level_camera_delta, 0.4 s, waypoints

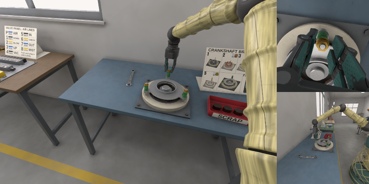R 217 464 846, 1 100 0, 91 -1 -42, 31. Base. Camera 609, 0 62 78, 100 0 0

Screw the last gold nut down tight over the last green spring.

R500500499500487500500 B500500500
